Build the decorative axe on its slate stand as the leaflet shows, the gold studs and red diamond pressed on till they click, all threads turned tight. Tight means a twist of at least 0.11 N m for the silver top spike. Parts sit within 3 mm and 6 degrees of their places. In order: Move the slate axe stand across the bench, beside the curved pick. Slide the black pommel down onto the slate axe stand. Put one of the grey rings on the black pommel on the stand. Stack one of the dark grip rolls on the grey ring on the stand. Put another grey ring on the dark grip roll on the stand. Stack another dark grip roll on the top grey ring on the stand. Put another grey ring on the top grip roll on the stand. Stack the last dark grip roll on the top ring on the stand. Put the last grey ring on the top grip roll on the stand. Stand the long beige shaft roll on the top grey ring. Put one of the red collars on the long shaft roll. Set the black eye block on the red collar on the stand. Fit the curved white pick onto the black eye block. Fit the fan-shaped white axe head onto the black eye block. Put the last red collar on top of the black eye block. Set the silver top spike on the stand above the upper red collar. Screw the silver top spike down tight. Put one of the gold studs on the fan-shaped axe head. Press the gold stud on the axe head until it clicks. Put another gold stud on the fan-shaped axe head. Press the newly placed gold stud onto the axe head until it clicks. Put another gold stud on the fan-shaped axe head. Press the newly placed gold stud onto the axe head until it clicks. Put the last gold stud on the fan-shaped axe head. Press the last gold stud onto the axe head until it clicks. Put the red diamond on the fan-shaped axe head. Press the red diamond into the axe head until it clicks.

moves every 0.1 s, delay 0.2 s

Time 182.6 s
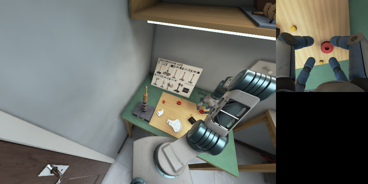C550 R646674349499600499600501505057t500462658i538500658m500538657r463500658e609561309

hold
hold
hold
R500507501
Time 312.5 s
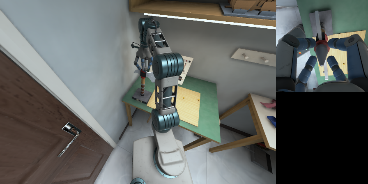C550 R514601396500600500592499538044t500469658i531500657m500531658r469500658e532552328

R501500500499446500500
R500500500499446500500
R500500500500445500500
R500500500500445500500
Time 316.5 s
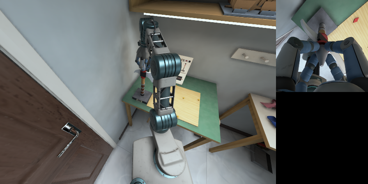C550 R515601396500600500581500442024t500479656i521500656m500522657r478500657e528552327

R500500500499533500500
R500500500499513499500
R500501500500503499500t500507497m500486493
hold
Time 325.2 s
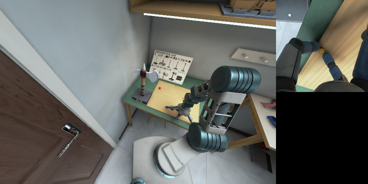C550 R591685338500600501566499575015t500481657i619500643m500515655r382500643e586554310

Ri494500504
hold
Rr499500499
hold
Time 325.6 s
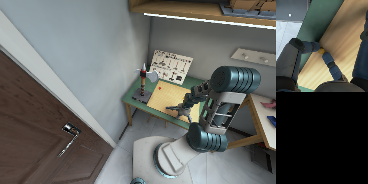C550 R591685338500600501566499575015t500481657i613500647m500514655r387500647e586554310

hold
Rr501500500
hold
Rr503500502
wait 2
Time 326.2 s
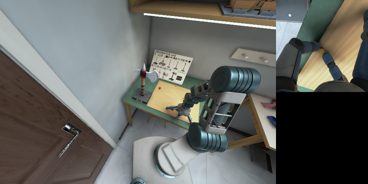C550 R591685338500600501566499575015t500481657i611500648m500514655r388500647e586554310

R500501499e502502497
R500500499e503503494
R500499499
R500497500
R499494501m500499500
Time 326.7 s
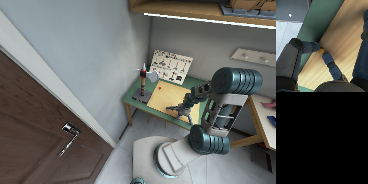C550 R591685338500600500566500575014t500482657i611500648m500514656r389500648e587555308

R500491502e500498489
R500490508500499500500t500501500e501500489
R500489515500498500500e500500496
R499491526500497500500
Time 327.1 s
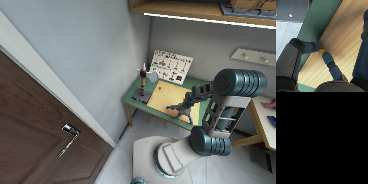C550 R591682340500600500566500575013t500482656i611500648m500514656r389500648e587554304

R498493535500496500500
R496495541500497500500t500501499m500498499
R495496544500498500500
R494497545t500501500
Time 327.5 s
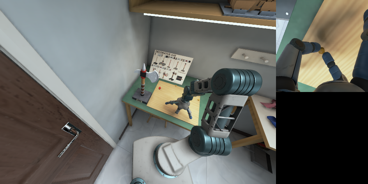C550 R590679353500600500562500578012t500483656i611500648m500514656r389500648e586556310

R493498545t500501502i513500490m500500502r487500490
R491498545501501500500m500500502
R489498545501503500500t500503501m500499502
R488498544500504500500t500501499m500499500
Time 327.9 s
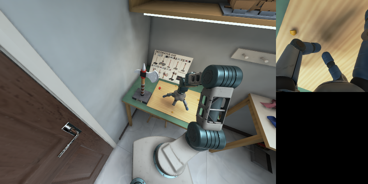C550 R587678372500600500562501578010t500484658i620500642m500513657r380500642e583560322

R487498543500505499500t500504498i497500502m500496498r501500501
R491499529501504499500t500502499i499500500m500498499r500500499
R496500512t500503499i496500504m500496498r502500502
Ri496500503r504500503
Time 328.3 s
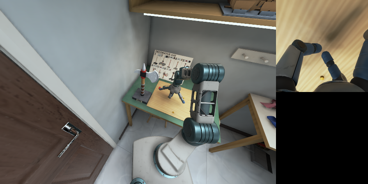C550 R583677388500600499567501574004t500487656i622500640m500511656r377500639e579566333

Rm500498499r506500505
Ri493500505r507500505
R500500497500499500500i495500504r505500504
R502499484500495500500t500497501i499500501m500504501r501500501
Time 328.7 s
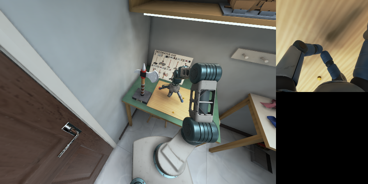C550 R583677389500600500567500574001t500489656i617500643m500508655r382500643e579566333

R504498469500490500500t500492501i505500496m500510502r495500496
R506496453500485500500t500490501i509500493m500513502r492500493
R507496443500481500500t500492501r493500494
R507496440499480500500i505500496
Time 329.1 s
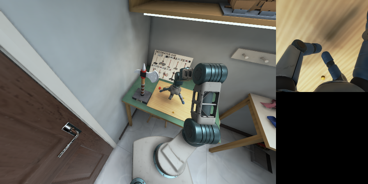C550 R584676377500600500557499582015t500482657i619500642m500516657r380500642e580561325

R506496443499481500500
R505497455499485501500
R503498469499490501500
R502500485499495500500
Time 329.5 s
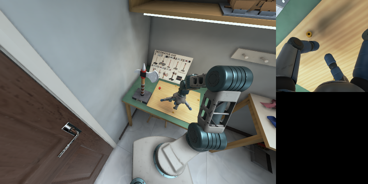C550 R586675354500600501533499595025t500478657i624500638m500522657r376500638e583553308

R500500495
hold
R500500500
hold
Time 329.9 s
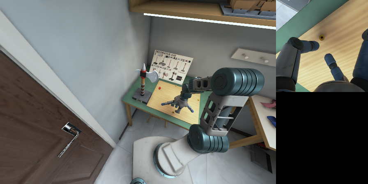C550 R587674350500600500528500596025t500478657i624500638m500522657r376500638e583552305

Rt500495502i498500502m500505502r502500502
Rt500477506i491500507m500523506r509500507
Rt500452506i480500514m500549506r520500514
Rt500446501i474500517m500558501r526500517
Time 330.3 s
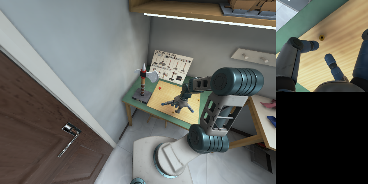C550 R587675350500600500528500596037t500471660i622500640m500527659r378500640e583553306

Rt500451494i477500513m500552495r523500513
Rt500471493m500532493
Ri493500503
hold
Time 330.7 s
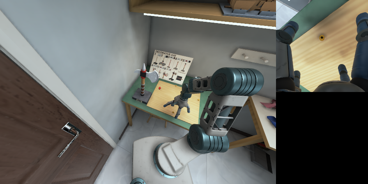C550 R587675350500600500528500596158t500411659i596500657m500587660r404500656e583553306

Rt500500499i498500500m500501499r502500500
Rt500512500i488500500m500489500r513500501
Ri488500500r513500500
Rt500512500i489500500m500489500r512500500
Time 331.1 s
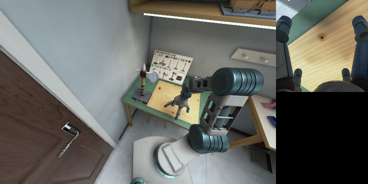C550 R587675350500600500528500596161t500410658i591500658m500590658r409500658e583553306

Rt500511499i489500499m500490499r510500499
Rt500511500i489500500m500490500r511500500
Rt500512500i489500500m500490500r512500500
Rt500513500i488500500m500489500r512500500
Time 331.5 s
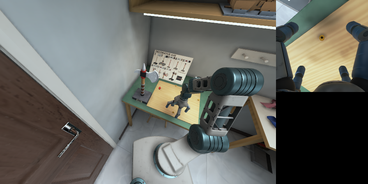C550 R587675350500600500528500596131t500426657i576500658m500576658r425500657e583553306

Rt500512500i488500500m500489500r512500500
Rt500512500i489500500m500489500r512500500
Rt500512500i488500500m500489500r512500500
Rt500512500i488500500m500489500r512500500
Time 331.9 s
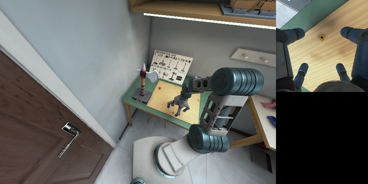C550 R587675350500600500528500596104t500441658i563500658m500564658r438500658e583553306

Rt500512500i488500500m500489500r512500500
Rt500512500i488500500m500488500r512500500
Rt500512500i488500500m500488500r512500500
Rt500512500i487500500m500487500r512500500
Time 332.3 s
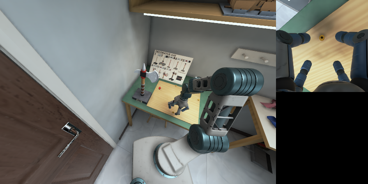C550 R587675350500600500528500596076t500456658i549500658m500551658r452500658e583553306

Rt500507500i487500500m500487500r513500500
Rt500505500i488500500m500487500r511500500
Rt500504500i494500500m500494500r506500500
Ri495500500m500494500r504500500
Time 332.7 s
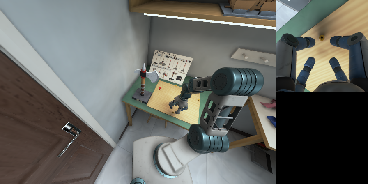C550 R587675350500600500528500596051t500467658i534500658m500536658r466500658e583553306

Rt500504499i495500498m500494498r505500498
Rt500501500i498500500m500497500r501500500
Rm500499500
Rt500499500
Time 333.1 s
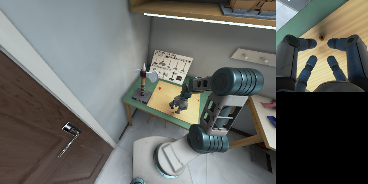C550 R587675350500600500528500596041t500470657i530500658m500530658r470500658e583553306

hold
hold
R500499500
R500497500
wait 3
